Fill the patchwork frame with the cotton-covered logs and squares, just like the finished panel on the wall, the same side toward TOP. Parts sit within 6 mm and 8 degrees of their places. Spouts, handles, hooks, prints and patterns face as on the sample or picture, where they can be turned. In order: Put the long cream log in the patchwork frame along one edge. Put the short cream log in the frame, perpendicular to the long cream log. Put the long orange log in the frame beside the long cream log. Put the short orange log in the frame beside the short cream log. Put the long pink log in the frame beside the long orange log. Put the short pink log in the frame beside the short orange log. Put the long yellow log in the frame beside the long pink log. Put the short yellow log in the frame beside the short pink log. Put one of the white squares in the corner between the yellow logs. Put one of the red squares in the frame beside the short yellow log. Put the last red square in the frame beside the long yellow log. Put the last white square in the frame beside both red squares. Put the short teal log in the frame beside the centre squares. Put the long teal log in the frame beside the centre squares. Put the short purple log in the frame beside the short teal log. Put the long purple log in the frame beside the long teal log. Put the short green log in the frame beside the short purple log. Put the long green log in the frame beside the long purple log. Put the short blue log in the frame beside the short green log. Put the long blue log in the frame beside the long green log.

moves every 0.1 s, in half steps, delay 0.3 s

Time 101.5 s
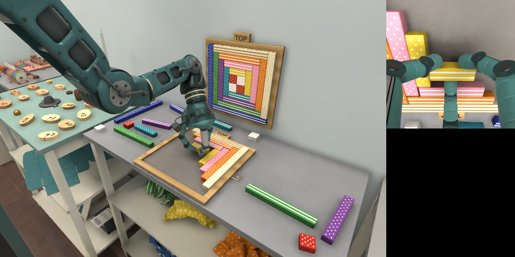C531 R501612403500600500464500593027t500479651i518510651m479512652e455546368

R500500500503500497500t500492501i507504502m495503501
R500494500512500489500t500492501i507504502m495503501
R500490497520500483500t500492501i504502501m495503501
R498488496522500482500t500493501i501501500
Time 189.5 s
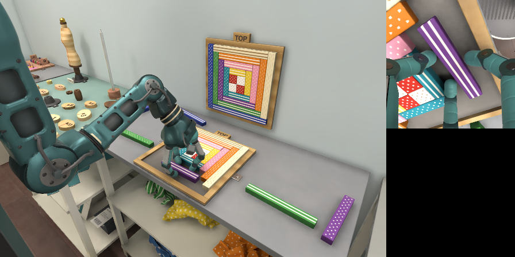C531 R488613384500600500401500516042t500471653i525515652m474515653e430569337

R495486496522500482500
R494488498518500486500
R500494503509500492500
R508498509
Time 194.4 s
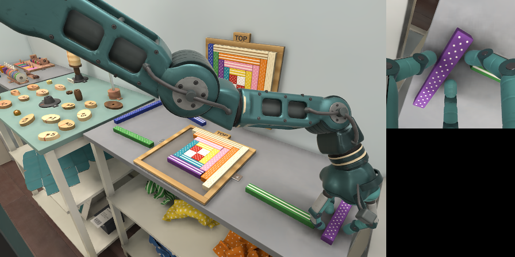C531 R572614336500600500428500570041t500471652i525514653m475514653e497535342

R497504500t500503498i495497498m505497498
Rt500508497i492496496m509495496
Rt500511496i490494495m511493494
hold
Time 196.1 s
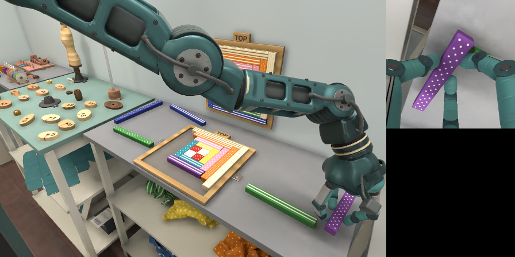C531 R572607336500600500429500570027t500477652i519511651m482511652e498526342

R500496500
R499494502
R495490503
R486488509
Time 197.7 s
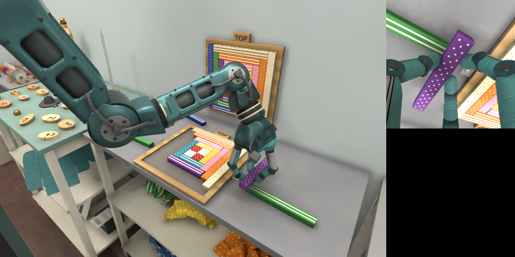C531 R531605368501600500426501567027t500477652i519511651m482511652e460554350

R402500579500496503500
R402502579
R402502579502498501500
R403500577502498501500
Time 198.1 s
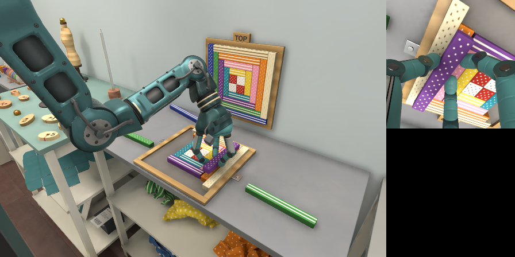C531 R509605384501600499425501566027t500477652i519511652m482511652e448558352

R407504573502496501500
R416510568
R439514551
R465516531
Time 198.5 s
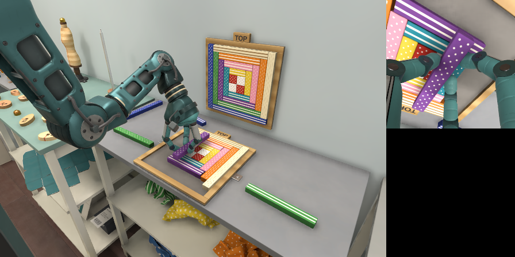C531 R488605400501600500423501564027t500477652i519511652m482511652e441558355

R485512514
R496506505
hold
hold
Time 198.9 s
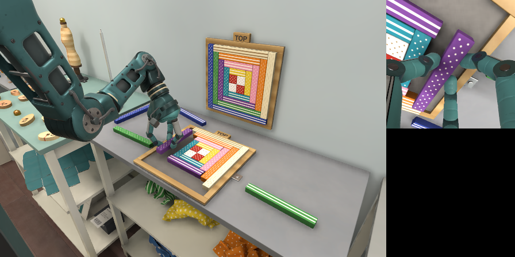C531 R476608409501600500423501563027t500477652i519511652m482511652e438558359

hold
R500500503500498500500
hold
R499506504
R499512504
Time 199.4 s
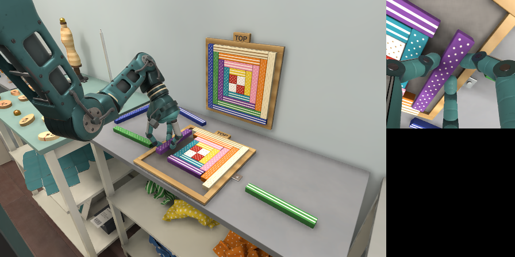C531 R476609409500600500423500563027t500477652i519511652m482511652e438558359

R499518502
R500520500
R500516500
R500508500t500508497i494496497m507496497
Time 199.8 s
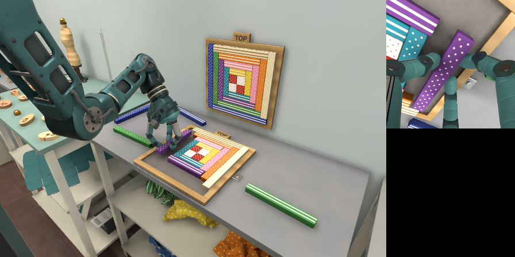C531 R476610410500600500422500563027t500477652i519511652m482511652e438558360

Rt500503499i498499499m502498499
Rt500499500i501500500m499500500
Rt500499500i501501500m499501500
Rt500498500i502501500m499501500
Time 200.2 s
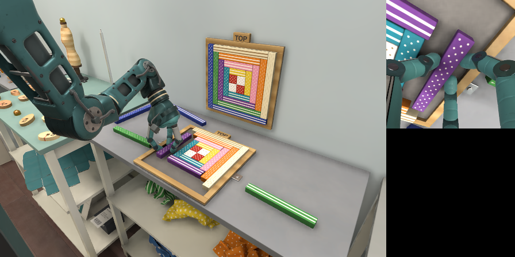C531 R475613410500600500422500563027t500477652i519511652m482511652e438558359

Rt500498500i502501500m498501500
Rt500496500i503502500m497502500
Rm497502500
Rt500499500
Ri501501500m498501500
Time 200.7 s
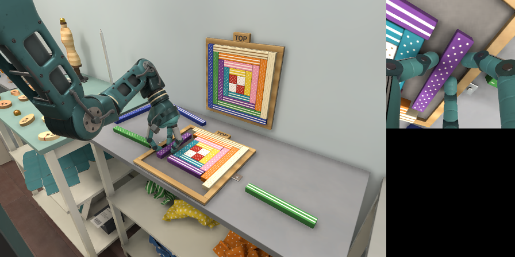C531 R475613410500600500422500563033t500473653i521512652m479512652e438558359

Ri501501500
hold
R500500500498500499500i501501501
R500494503491500489500
R502490507483500480500
R510488519482500478500m499501501
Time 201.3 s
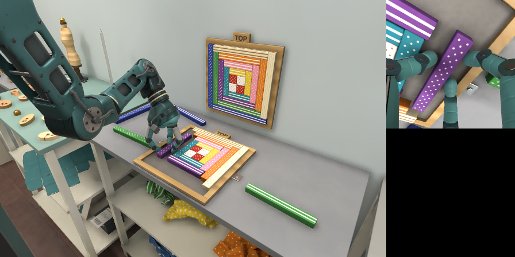C531 R475613410500600500422500563039t500472653i524514652m476514652e438558359

R516490530486500482500t500499500
R517494529492502491500
R515498519
R517500505500500500500
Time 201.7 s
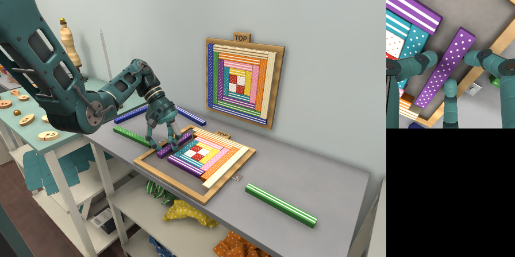C531 R477612412512599491423515562040t500472653i525514653m476514652e438556365

R519500490
R526500480
R530500475
R523500483
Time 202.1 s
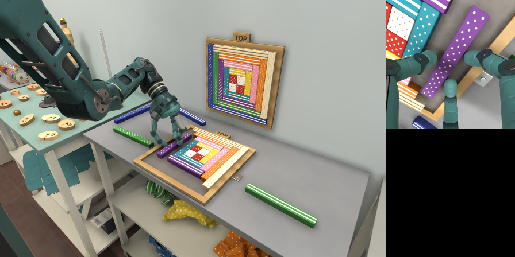C531 R480611416516598487424521562041t500471653i525514653m475515653e439553371

R512500492
R505500497
Ri500500499m500500499
hold
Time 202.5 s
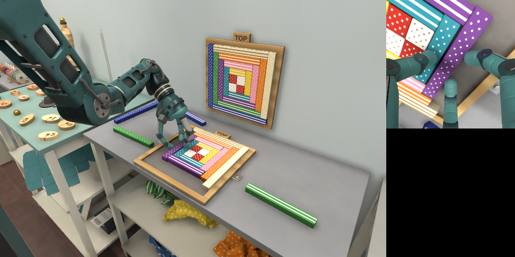C531 R486611412516598487424520562042t500471653i525514653m475515653e441554368

hold
Ri499499500
Rm501500500
R497500500
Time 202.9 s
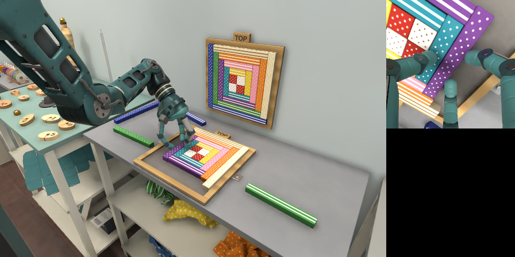C531 R486611412516598487424520562042t500471653i526515652m475515652e441554368

R493500505
R492498506i499499500
R493496508
R497488503
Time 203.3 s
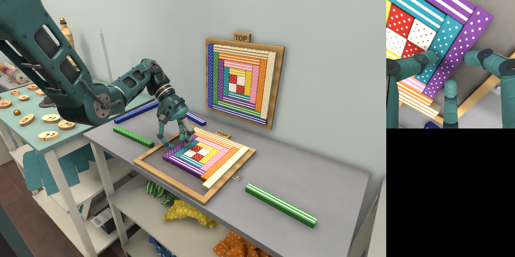C531 R486611412516598487424520562041t500471653i525515652m475515652e441554368

R501478498i501500500
R516478485499496502500
R535484467500492503500i501501500m499501500
R557492444502488507500t500499500i501501500
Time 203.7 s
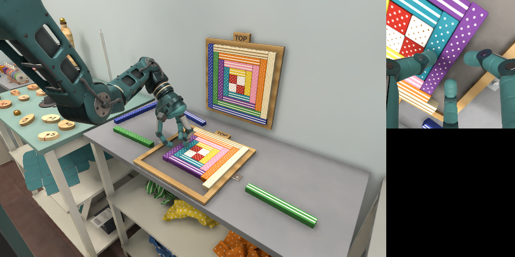C531 R485609413516598487424520562041t500471653i524514652m475514652e441554369

R578496427503484508500
R588500415502482507500
R591500412502482507500
R592500413503480505500
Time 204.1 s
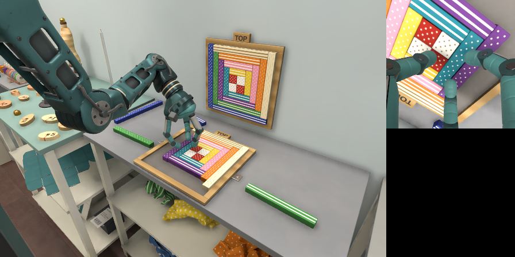C531 R494606404513599489419517557042t500470653i526515652m474515652e442556363

R594498415503480505500
R592500413503482505500
R592498413505482507500
R594500412505480507500
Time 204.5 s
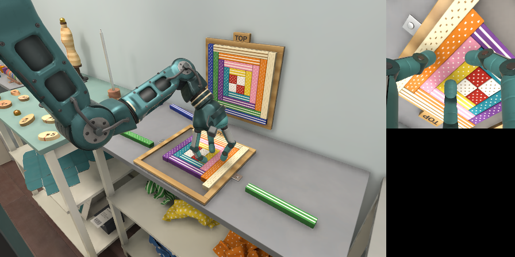C531 R513606386509599493411511545043t500470653i526515652m474515652e446558353

R592500413503480505500
R587502419505482504500
R580506427505484504500
R560510444503488503500
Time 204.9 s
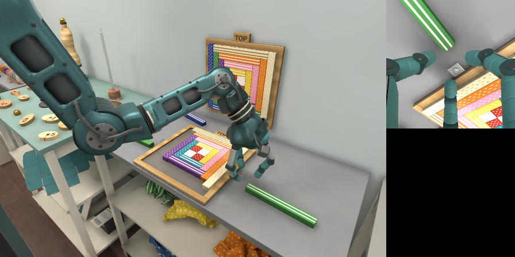C531 R533606367503600497405504532043t500470653i526515652m474515652e454557348

R536512465502492501500
R515510483
R504506495
hold
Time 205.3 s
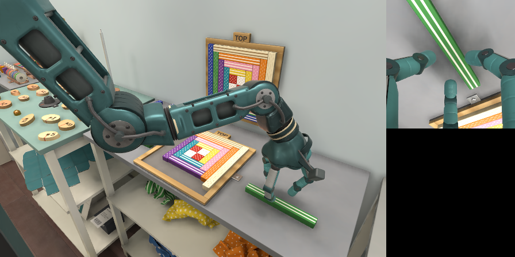C531 R548608354500600500402500522043t500470653i526515652m474515652e466553344

hold
hold
R502502501
R500506503
